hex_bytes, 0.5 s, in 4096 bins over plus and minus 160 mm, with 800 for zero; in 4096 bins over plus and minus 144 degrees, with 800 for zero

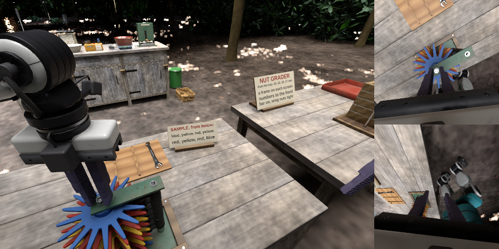R 300 270 166, -49 87 -9, 18 0 -98, 50. L -173 308 205, 0 100 0, 100 0 6, 21. Base. Camera 533, 0 55 83, 100 0 0

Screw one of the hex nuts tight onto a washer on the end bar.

8008008008008008009BB8008008007FE8006F2FFE800800800
